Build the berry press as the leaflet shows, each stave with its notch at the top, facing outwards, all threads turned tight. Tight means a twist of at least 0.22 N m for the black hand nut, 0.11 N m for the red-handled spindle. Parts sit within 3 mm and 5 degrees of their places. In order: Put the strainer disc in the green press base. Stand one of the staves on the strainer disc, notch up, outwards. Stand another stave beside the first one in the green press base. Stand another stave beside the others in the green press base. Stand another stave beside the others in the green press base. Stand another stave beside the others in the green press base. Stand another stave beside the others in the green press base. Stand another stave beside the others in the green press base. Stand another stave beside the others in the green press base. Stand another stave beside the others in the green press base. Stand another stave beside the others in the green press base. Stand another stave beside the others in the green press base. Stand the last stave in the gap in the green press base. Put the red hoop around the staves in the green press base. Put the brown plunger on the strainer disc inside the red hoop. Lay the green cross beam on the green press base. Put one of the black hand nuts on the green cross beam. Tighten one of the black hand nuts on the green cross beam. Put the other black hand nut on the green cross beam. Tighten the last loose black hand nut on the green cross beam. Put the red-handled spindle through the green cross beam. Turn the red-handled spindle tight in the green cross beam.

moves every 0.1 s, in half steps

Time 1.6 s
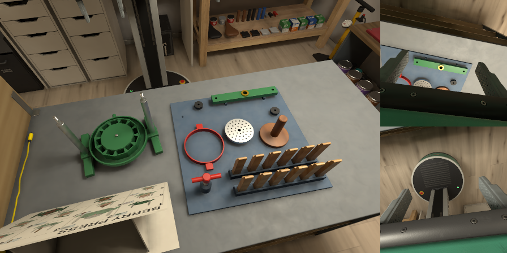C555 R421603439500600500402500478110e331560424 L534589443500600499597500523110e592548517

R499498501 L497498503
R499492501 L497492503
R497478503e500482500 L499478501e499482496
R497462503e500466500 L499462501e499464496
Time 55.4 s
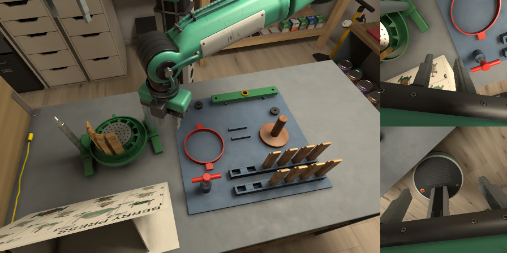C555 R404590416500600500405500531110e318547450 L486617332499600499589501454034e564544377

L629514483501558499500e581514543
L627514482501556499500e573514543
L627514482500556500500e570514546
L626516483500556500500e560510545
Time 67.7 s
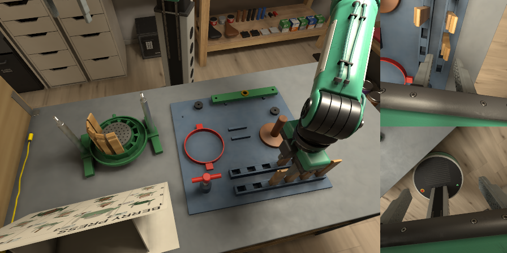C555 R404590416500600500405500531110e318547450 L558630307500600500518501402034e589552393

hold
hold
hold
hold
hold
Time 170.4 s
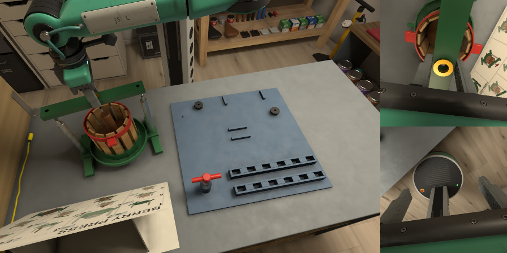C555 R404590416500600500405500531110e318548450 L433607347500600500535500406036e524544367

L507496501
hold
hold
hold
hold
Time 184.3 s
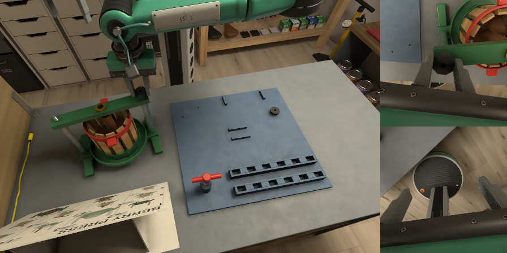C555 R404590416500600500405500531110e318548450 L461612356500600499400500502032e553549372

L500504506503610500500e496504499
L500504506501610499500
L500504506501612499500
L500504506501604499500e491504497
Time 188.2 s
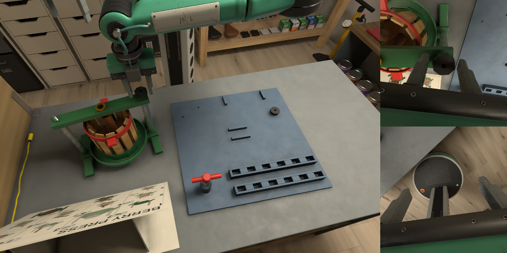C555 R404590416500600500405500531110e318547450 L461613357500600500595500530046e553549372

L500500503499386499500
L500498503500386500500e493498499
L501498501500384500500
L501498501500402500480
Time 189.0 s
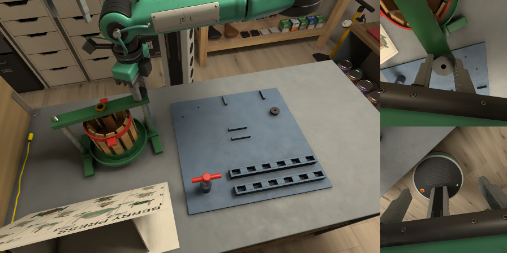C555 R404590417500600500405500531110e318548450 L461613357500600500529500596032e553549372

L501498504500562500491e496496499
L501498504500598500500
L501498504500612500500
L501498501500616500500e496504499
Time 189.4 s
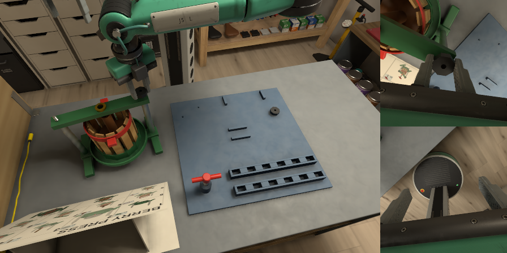C555 R404590416500600500405500531110e318548450 L461613357500600500584500554032e553549372

L501498501501616501500
L500498503501616501500e496500499
L500498503501614501500
L500500503501614501500
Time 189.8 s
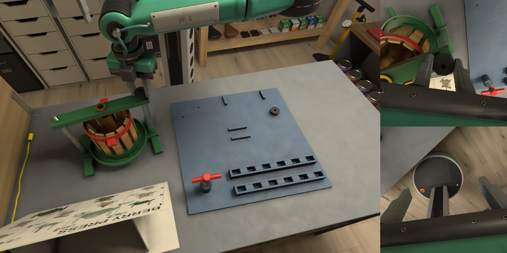C555 R404590416500600500405500531110e318548450 L461613357501600500596499470032e553548372

L500500503501614501500e496504499
L500500503501614501500
L500500503501614501500
L499500504501614501500e500502500
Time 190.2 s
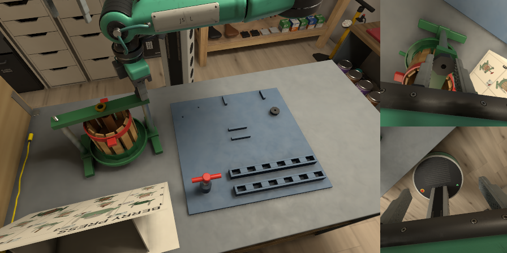C555 R404590416500600500405500531110e318547450 L461613357500600499542499409032e553549372

L499500504503616500500
L499500504503616500500
L499500504504614501500e496502499
L499500504503616500500
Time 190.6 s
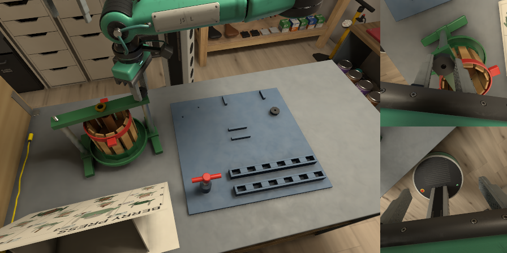C555 R404590416500600500405500531110e318548450 L461613357500600499458499409032e553549372

L499500504503614500500
L499500504503616500500e499504499
L497500506503616500500
L499500507503614500500
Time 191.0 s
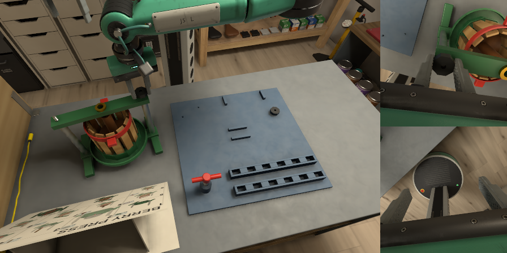C555 R404590416500600500405500531110e318547450 L461613357499600499404499472032e553549372

Re499502501 L500500506503616500500e494504497
L500500506503614500500
L500500506501614499500
L500500506501616499500e491504497
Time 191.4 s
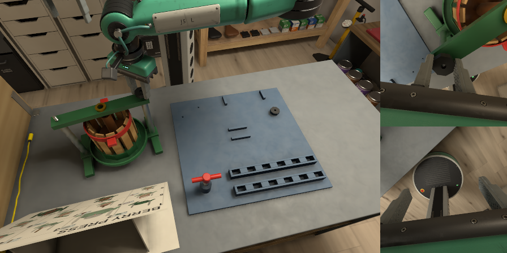C555 R404590416500600500405500531110e318547450 L461613357499600499416500555032e554550372

L500500506501616499500
L500500506501596499500
L501500504501552499500
hold
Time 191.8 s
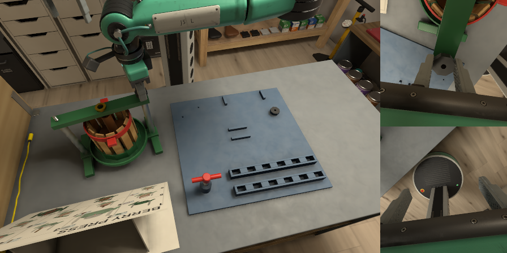C555 R404590416500600500405500531110e318547450 L461613357499600500458500591032e554551372

hold
L501500504501500499514
hold
L501498504
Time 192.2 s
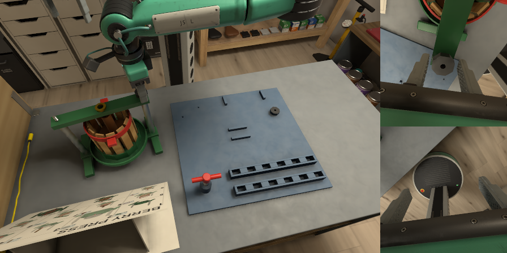C555 R404590417500600500405500531110e318547450 L461613357499600500458500591046e553551372

hold
L501498501499496499500e496494499
L501498501499462499500e496494499
L500498503500416500500
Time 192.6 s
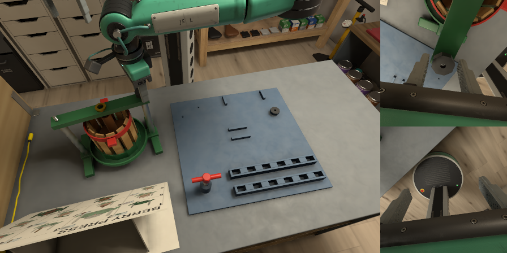C555 R404590417500600500405500531110e318547450 L461613357500600500441500581046e553550372

L500498503500392500500e496502499
L501498501500386500500
L501498501499386499500e496496499
L501500501499384499500
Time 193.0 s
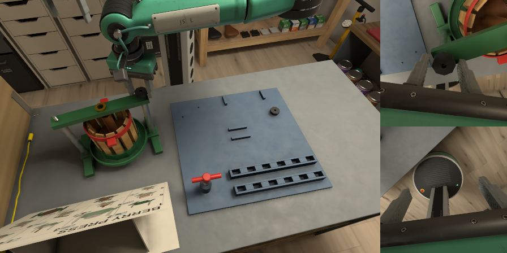C555 R404590416500600500405500531110e318547450 L461613357500600500400500509046e553550372

L500498503500386500500
Re499502501 L500498503500384500500e496500499
L501498501499386499500
L500496503499384499500
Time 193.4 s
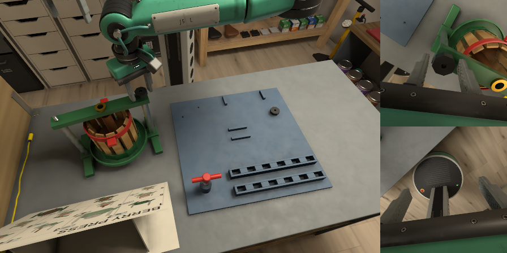C555 R404590417500600500405500531110e318547450 L461613357500600499428500431046e553550372

L500498503500386500500e496500499
L500500503500386500500
L501498501500386500500e496500499
Re503508497 L501498501500386500500
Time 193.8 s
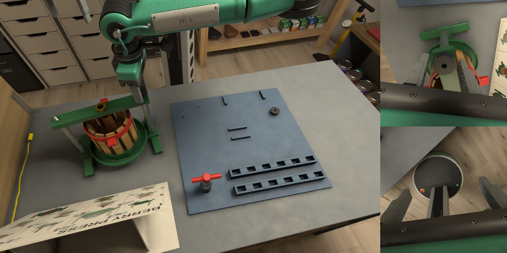C555 R404590416500600500405500531110e318547450 L461613357500600500505500400046e553550372

L500498503500386500500e493496499
L500498503501386499500
L500496503500386500500
L503498503500384500500e500498500
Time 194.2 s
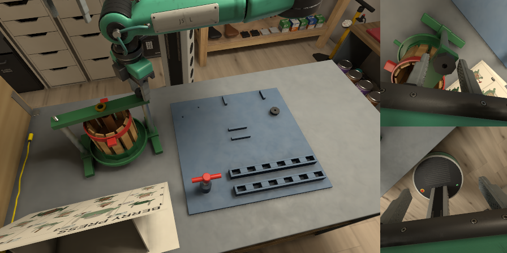C555 R404590416500600500405500531110e318548450 L461613357500600500578500438046e553549372

L503500503499384499500
L501498501499386499500
L500500503500386500500e496502499
L499498501500386500500
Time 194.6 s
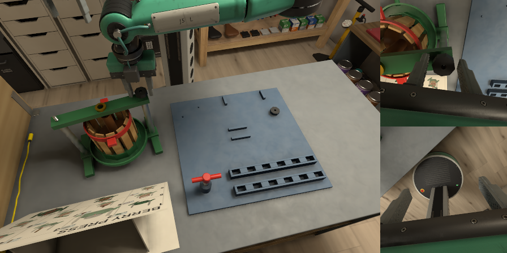C555 R404590416500600500405500531110e318548450 L461613357500600500598500518046e553549372

L501498501500384500500
L501498501500384500500e500498500
L501498501500386500500
L500498503499390499480
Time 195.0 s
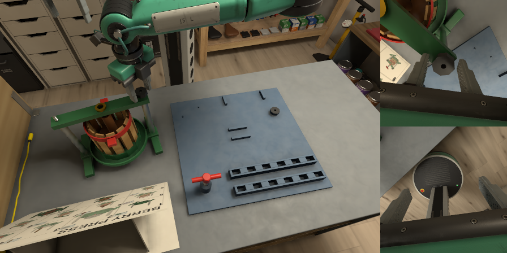C555 R404590417500600500405500531110e318548450 L461613357500600500551500586046e553548372

L500498503499424499500
L500498503500468500500
hold
L501498504500504500500
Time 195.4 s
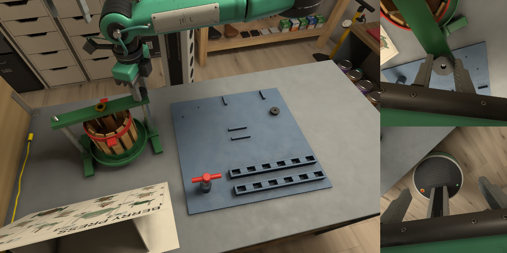C555 R404590416500600500405500531110e318548450 L461613357500600500530500596033e553549372

L501498504500540500500e496498499
L501498504500584500490
L501498504500608500500e496496499
L501498504501614501500
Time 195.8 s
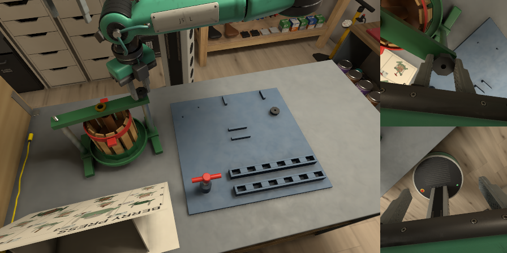C555 R404590416500600500405500531110e318547450 L461613357500600500579500561032e553548372

L500498503501614501500
L500498503501616501500e496504499
L500498503501614501500
L500498503501614501500
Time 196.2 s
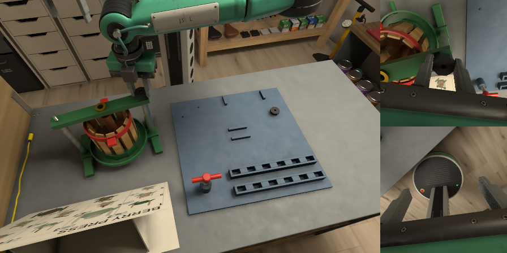C555 R404590417500600500405500531110e318548450 L461613357500600500598500480032e553549372

L500498503501614501500e496502499
L500498503501614501500
L500498503501616501500
L500498503501616501500e493504499
